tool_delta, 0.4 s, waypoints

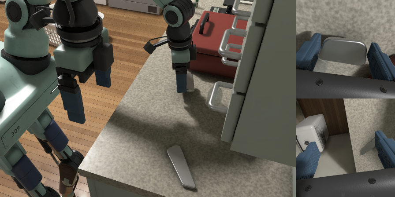R -102 364 413, 0 100 0, 33 0 94, 94. L 106 569 732, 10 99 0, 2 0 100, 80. Camera 1479, 1 66 75, 100 -1 0

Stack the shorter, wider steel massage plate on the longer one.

R500500500 L514347490503499519490
